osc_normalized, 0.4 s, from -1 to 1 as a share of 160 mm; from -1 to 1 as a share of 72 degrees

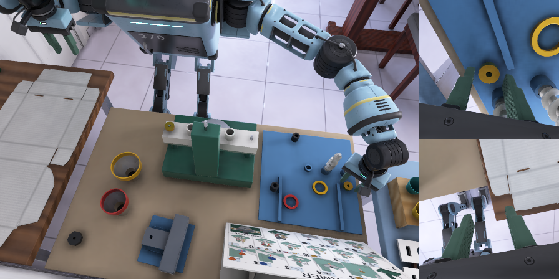R 322 -237 323, -1 0 -100, 0 -100 0, 43. L 505 677 39, 0 0 -100, -57 -82 0, 39. Base. Camera 887 277 871, -50 -8 -86, -14 99 -1

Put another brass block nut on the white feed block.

[0.000, 0.000, 0.000, 0.000, 0.000, 0.000, 0.21, 0.001, 0.000, -0.058, 0.000, 0.000, 0.000, 0.29, 0.000, 0.000, 0.000]
